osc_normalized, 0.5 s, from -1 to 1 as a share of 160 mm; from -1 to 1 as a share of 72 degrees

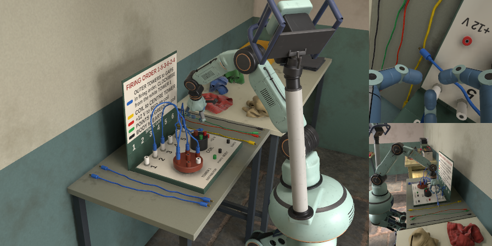R 505 -224 112, 6 -36 -93, 13 93 -35, 26, tips 0 -21 133, 18 10 133, -18 10 133. Base. Camera -289 1432 1048, 41 -78 -47, -88 -47 0

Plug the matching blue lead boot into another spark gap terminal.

[0.110, -0.037, -0.308, -0.108, 0.039, 0.092, 0.64, 0.000, 0.000, 0.000, 0.000, 0.000, 0.000, 0.000, 0.000, 0.000, 0.000, 0.000, 0.000]
